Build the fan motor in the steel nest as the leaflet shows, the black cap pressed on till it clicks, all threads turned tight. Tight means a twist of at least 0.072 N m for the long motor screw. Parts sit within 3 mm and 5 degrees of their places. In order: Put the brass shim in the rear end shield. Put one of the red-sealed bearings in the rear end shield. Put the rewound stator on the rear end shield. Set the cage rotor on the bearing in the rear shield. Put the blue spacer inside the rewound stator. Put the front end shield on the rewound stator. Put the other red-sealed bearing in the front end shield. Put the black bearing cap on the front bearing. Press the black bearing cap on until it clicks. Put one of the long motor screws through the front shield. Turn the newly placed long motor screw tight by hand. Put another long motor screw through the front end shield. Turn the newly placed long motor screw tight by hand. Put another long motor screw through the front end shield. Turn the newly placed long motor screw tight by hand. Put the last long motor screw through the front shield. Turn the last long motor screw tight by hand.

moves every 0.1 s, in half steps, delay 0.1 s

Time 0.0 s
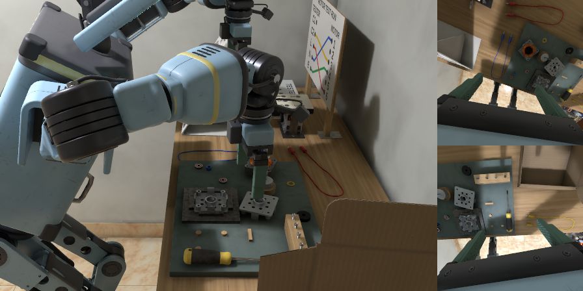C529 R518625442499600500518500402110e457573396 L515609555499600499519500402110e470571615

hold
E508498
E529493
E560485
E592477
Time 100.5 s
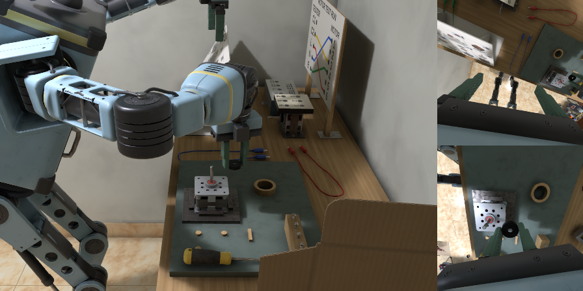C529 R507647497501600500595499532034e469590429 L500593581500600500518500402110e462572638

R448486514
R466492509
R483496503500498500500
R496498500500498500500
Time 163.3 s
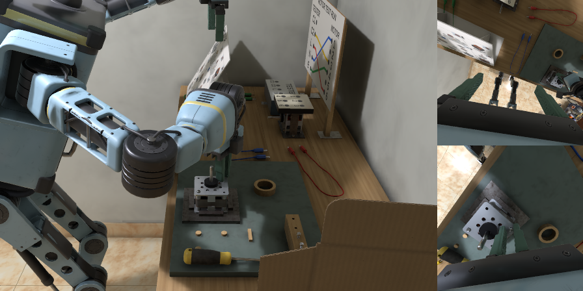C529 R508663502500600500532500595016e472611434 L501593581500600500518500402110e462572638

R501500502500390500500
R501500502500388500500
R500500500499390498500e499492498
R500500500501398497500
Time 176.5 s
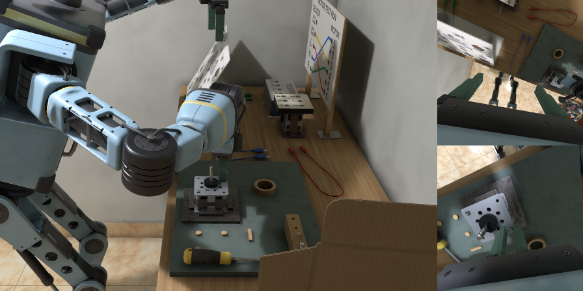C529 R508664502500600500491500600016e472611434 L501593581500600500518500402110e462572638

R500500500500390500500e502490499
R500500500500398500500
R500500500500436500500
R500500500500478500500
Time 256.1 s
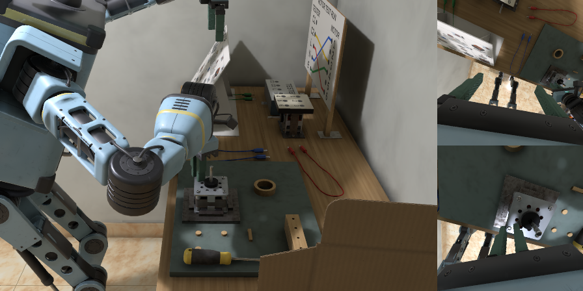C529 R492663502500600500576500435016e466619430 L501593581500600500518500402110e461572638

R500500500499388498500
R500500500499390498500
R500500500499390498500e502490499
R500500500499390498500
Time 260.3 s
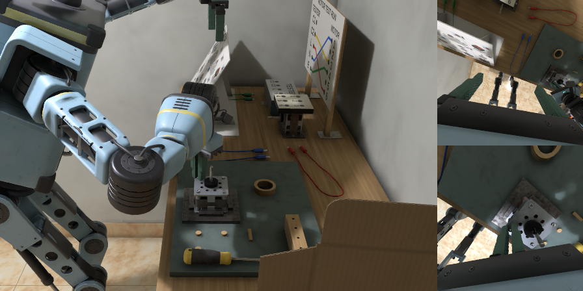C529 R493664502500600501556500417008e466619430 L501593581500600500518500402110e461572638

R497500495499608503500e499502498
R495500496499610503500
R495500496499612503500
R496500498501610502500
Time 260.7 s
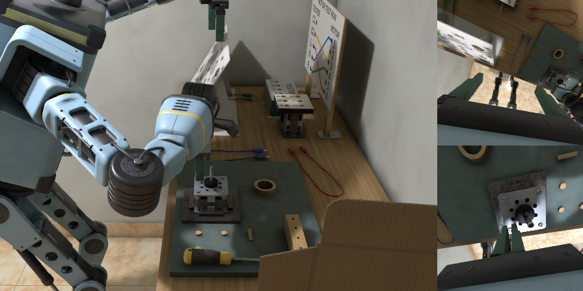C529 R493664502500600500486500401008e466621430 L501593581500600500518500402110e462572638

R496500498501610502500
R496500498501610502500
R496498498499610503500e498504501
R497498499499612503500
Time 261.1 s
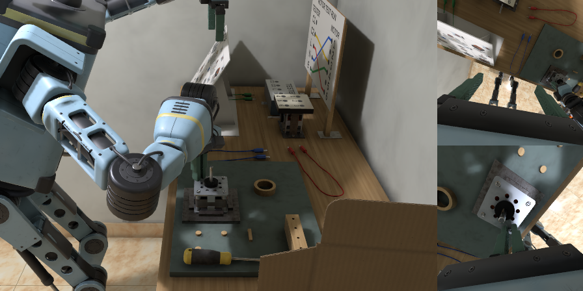C529 R493664502500600500412500453008e465623431 L501593581500600500518500402110e461572638

R497498499501610502500
R497498499501594502510
R497498499500518500508
R500498500500434500500
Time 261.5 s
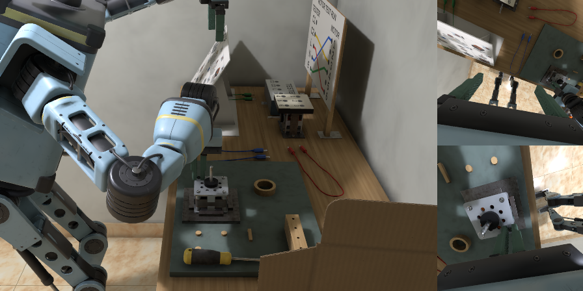C529 R492663502500600500400500495016e465624431 L501593581500600500518500402110e461572638

R500500500500398500500e504484495
R500502500500392500500
R500500500499388498500
R500498500499388498500
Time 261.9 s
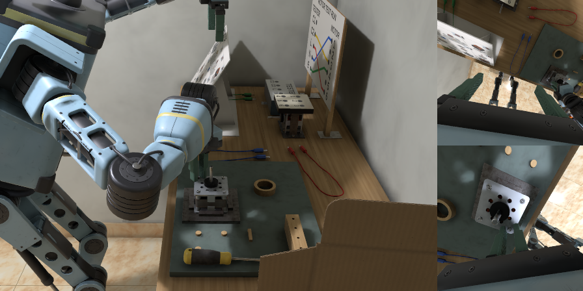C529 R492664502500600500435500424016e466622431 L501593581500600500518500402110e461572638

R500500500500390500500
R500500500500390500500
R500500500499392498500
R500500500499390498500e502486496
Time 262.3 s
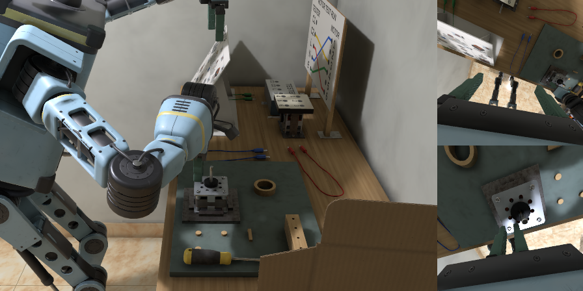C529 R492664502500600500523500403016e466621430 L501593581500600500518500402110e461572638

R500500500500390500500
R500500500500390500500
R500500500499388498500
R500500500499390498500
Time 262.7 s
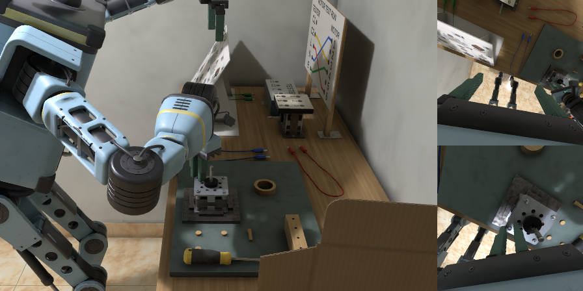C529 R492663502500600500588500452016e466618430 L501593581500600500518500402110e461572638

R500500500499390498500
R500500500500390500500
R500500500500390500500e502486496
R500500500499390498500
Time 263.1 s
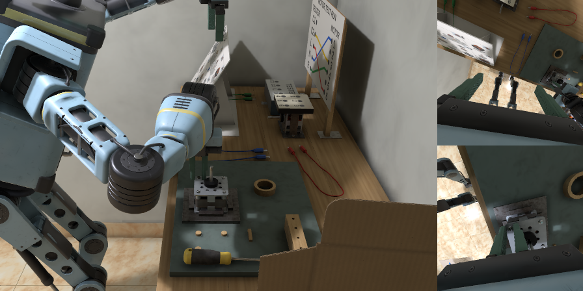C529 R492664502499600500597501523016e467617430 L501593581500600500518500402110e461572638

R500500500499388498500
R500500500499390498500
R500500500499390498500
R500500500500390500500
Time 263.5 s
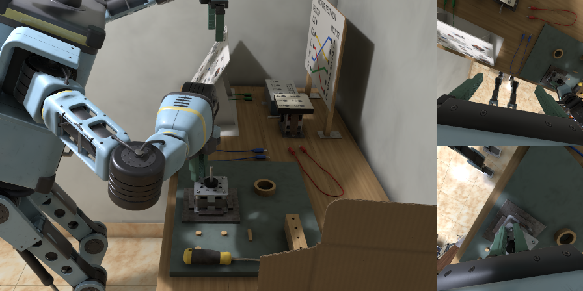C529 R492664502500600499548500588016e467616429 L501593581500600500518500402110e461572638

R500500500500390500500
R502500499499392498500e501488497
R500500500499390498500
R500498500500390500500
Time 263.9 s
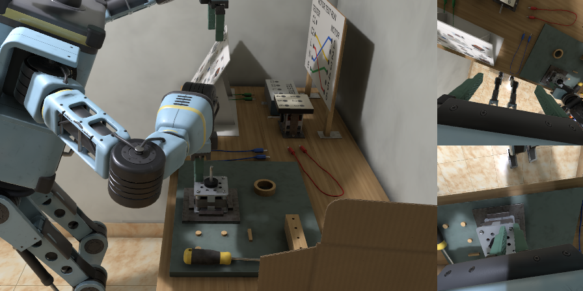C529 R492664502500600499467501594016e467614429 L500593581500600500518500402110e461572638

R500500500500390500500
R500500500500398500500
R498500501500436500500
R500500500500476500500
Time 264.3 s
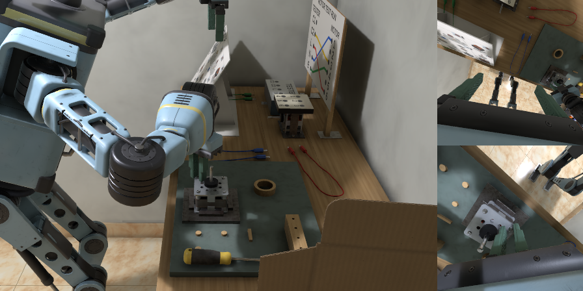C529 R492663502500600500414500551016e467613429 L501593581500600500518500402110e461572638

hold
R500500500500500500484
hold
hold
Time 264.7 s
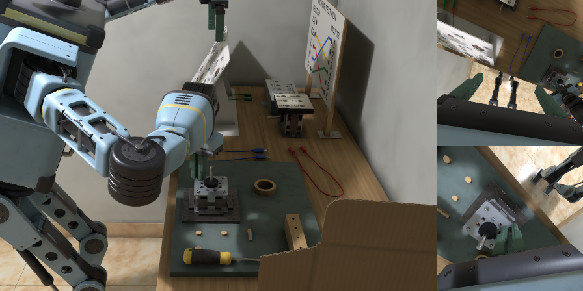C529 R492663502500600500414500550008e467613429 L501593581500600500518500402110e461572638

hold
R500500500500508500500
R500500500500544500500
R500500500500582500500e499498498
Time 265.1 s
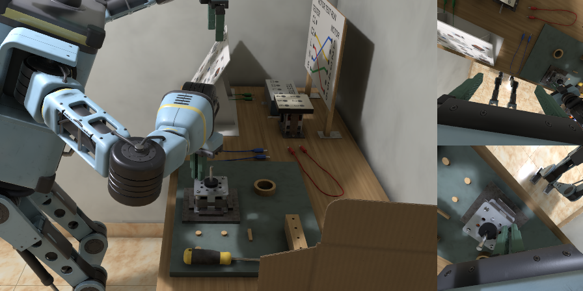C529 R492664502500600500427500568007e467614429 L500593581500600500518500402110e461572638

R500500500500598500500
R502500499501602502500
R502500499501602502500
R502500499500602500500
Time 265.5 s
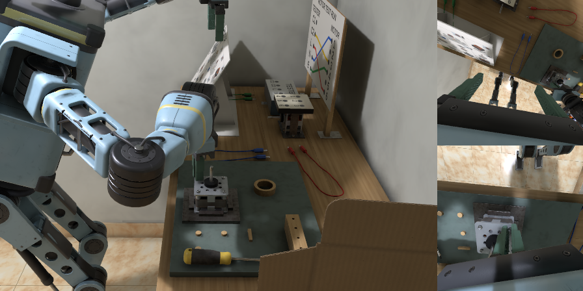C529 R492664502500600500486500599007e467614429 L500593581500600500518500402110e461572638

R502500499500600500500
R502500496500594500500
R502500496500558500500
hold
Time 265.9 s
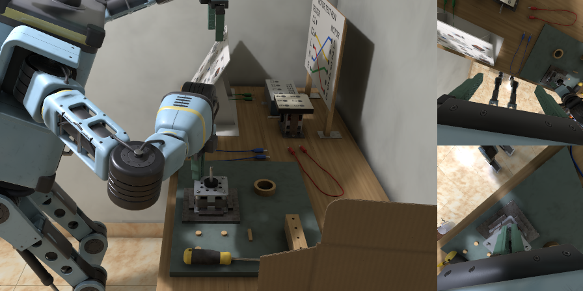C529 R492664502500600500546500589007e467616429 L500593581500600500518500402110e461572638

R502500496497504499500
hold
hold
R501500495500528500500e500492496
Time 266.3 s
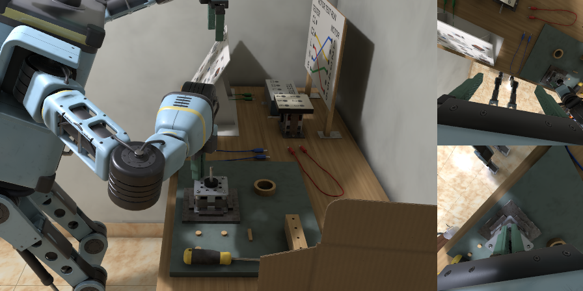C529 R492664502500600500551500586007e467616430 L500593581500600500518500402110e461572638

R501500495500556500500
R501500495500564500500
R501500495498566501500
R501500495498566501500
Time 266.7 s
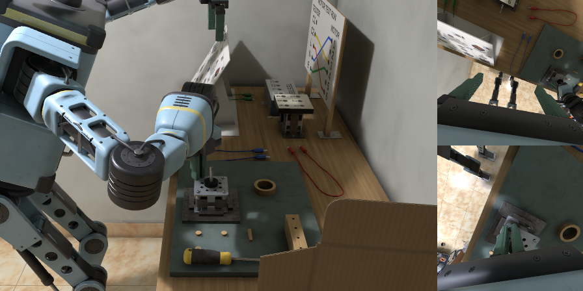C529 R492664502500600501582500558007e467616429 L501593581500600499518500402110e461572638

R501500495498568501500
R501500495498568501500
R499500494498566501500
R499500494498566501500
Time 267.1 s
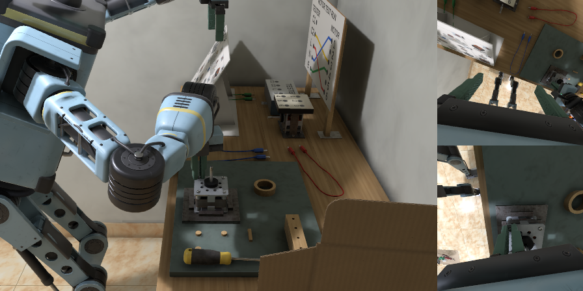C529 R492664503500600501600500505007e467617430 L501593581500600500518500402110e461572638

R499500494498566501500
R499500494498568501500e500498500
R499500494498566501500
R499500494499568503500
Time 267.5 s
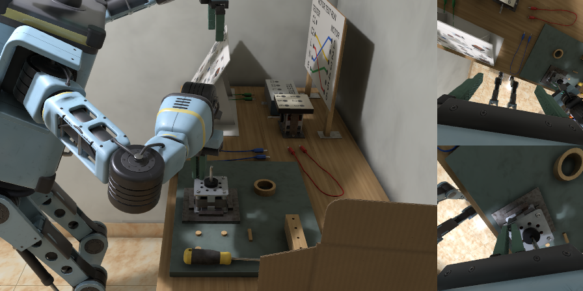C529 R492664502501600500592500461008e466618430 L501593581500600500518500402110e461572638

R497500495499564503500
R500500500500488500500
R500500500
hold
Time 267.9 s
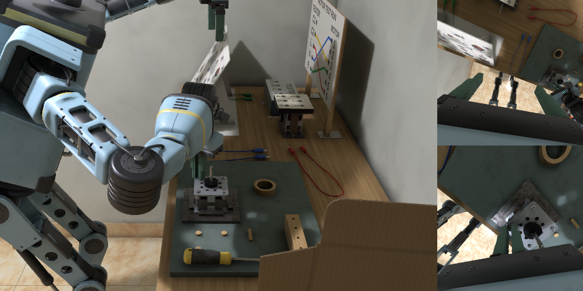C529 R492664502500600501589500454008e466618430 L500593581500600500518500402110e462572638

hold
hold
R500500500500518500500
R500500500500534500500
R500500500500540500500
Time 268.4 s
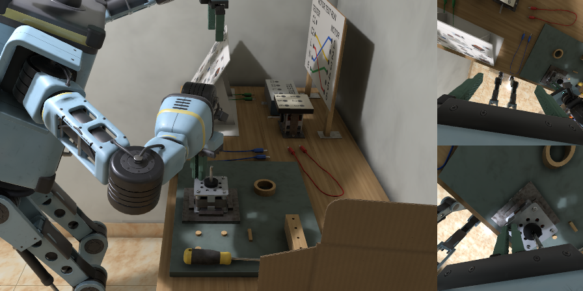C529 R492664502500600501585500447008e466619430 L501593581500600500518500402110e461572638

R500500500500542500500
R500500500500542500500
R500500500500538500500
R500500500500524500500
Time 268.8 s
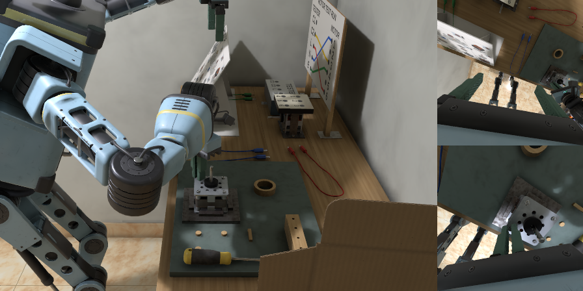C529 R492664502501600500562500421007e466620430 L501593581500600500518500402110e461572638

R500500500500508500511
hold
hold
hold
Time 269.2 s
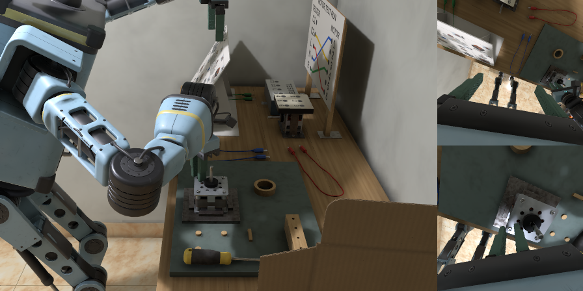C529 R492664502501600500559500419018e466620430 L501593581500600500518500402110e461572638

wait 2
R500480500
R500456500
R500434500e514470504
R498424497501498502540e514462504
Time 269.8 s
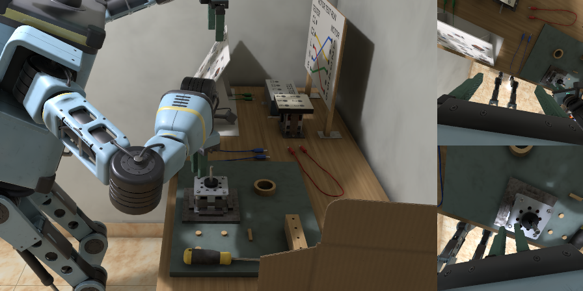C529 R492655502501600500559499419018e468616431 L501593581500600500518500402110e461572638

R493430483499486503540e502452487
R487442466498470501540e485450474
R481448444500452500531
R474450429500438500500
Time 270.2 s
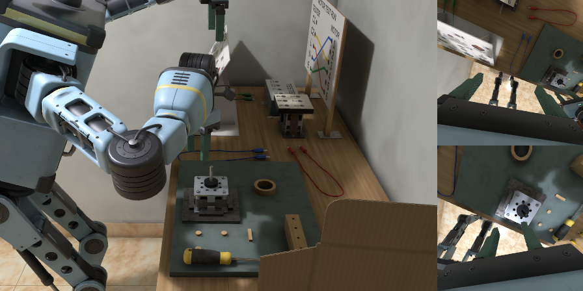C529 R490642497500600500571500430061e464606425 L501593581500600500518500402110e461572638

R473454427499436498500
R477460437499444498500
R482470455498460501500
R490482471498474501500
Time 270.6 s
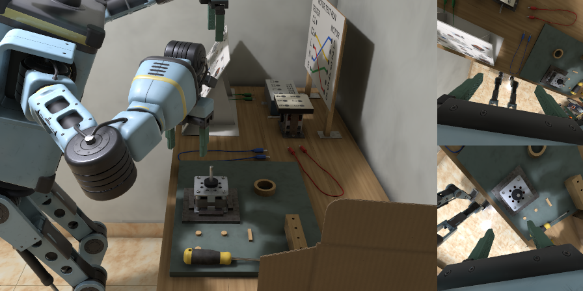C529 R485632482500600500595500469070e452601415 L500593581500600500518500402110e461572638

R496492486498486501500
hold
hold
hold
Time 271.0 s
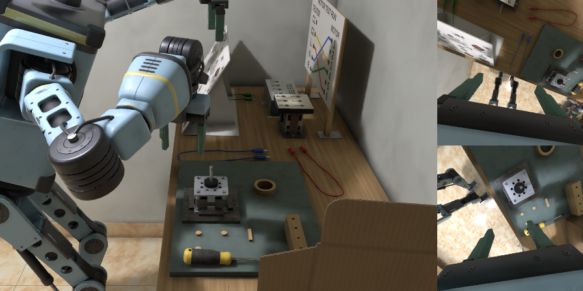C529 R484631480500600500597500476070e451600415 L501593581500600500518500402110e461572638

hold
hold
hold
hold
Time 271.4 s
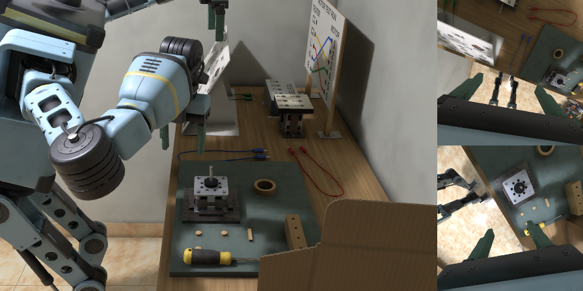C529 R484631480500600500597500475070e451600415 L501593581500600500518500402110e461572638

hold
hold
hold
